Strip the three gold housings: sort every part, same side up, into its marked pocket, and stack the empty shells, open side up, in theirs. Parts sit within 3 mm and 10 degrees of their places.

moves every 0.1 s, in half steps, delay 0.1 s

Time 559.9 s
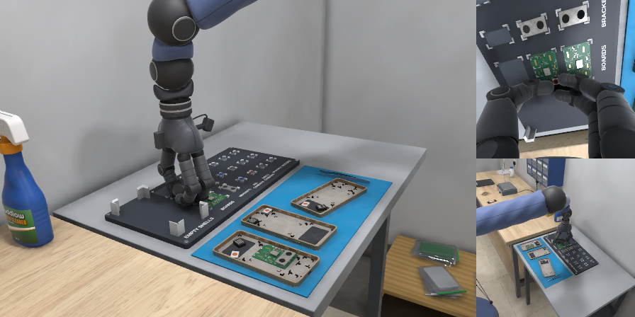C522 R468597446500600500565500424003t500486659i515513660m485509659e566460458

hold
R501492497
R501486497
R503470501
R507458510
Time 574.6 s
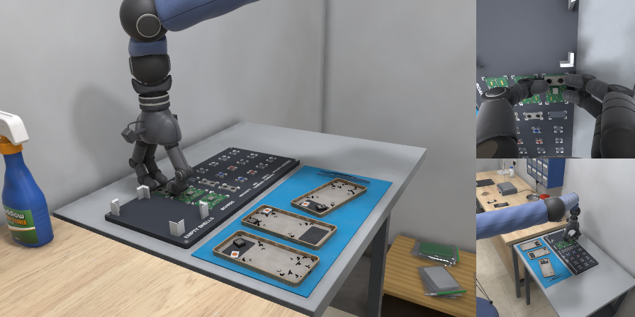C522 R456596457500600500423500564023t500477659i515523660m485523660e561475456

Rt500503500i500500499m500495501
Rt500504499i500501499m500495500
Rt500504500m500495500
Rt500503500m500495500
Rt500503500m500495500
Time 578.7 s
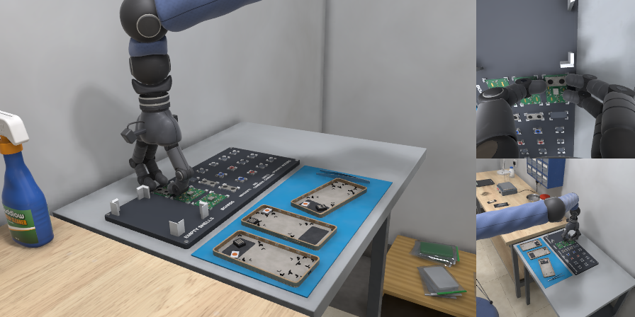C522 R457597457500600500424500565027t500474659i515525661m485523660e561475457

Rm500495500
Rm500495500
Rm500495500
Rm500495500
Rm500495500
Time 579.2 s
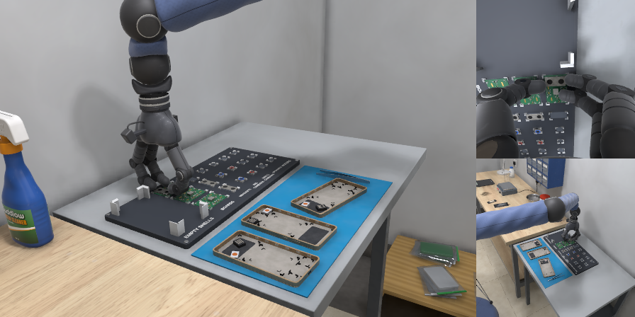C522 R457597457500600500424500565025t500473659i515524660m485516660e561476457

Rm500498500
Rt500503499i500499500m500499499
hold
hold
Ri500498499
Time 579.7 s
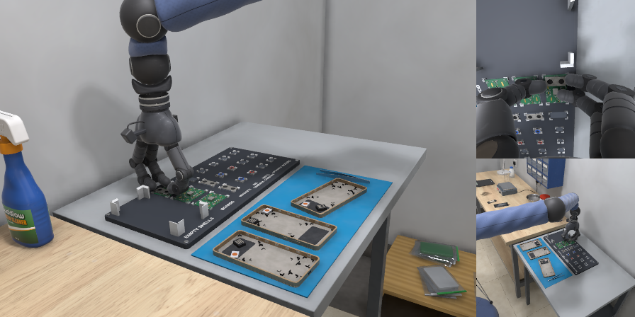C522 R457597457500600500424500565023t500474659i515524661m485514661e561476457

hold
hold
R501494497
R501486497
R503470501
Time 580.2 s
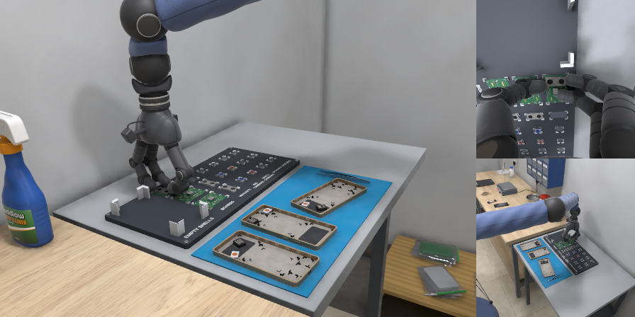C522 R457596457500600500424500565023t500474659i515525661m485514660e561475457

R507456510
R525458537e520474513
R542470564500498500500
R548496572
R545520565
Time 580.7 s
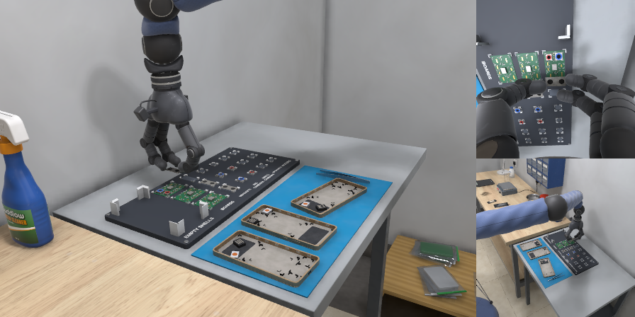C522 R463588467500600500423500564023t500474659i515525661m485513660e567469461

R530530543
R512526516
R503514501
R501502497
hold
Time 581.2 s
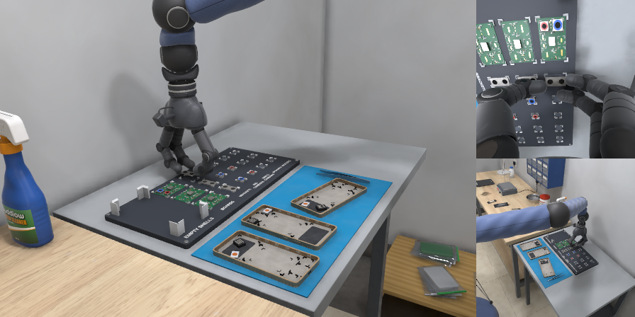C522 R468595475500600499423501564023t500474659i515525661m485513660e572473466

hold
R501502497500496500500
R501508497500492500500e493504495
R501510497
R500506496t500501500i500498499
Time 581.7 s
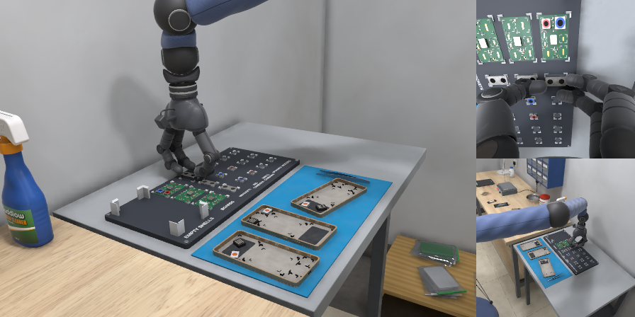C522 R468596476500600500421500562023t500474659i515525661m485513660e572473466

R503504496i500499500
Rt500499500i500501500m500501500
Rt500498500i500503500m500503500
Rt500496500i500504500m500504500
Rt500496500i500505500m500514500
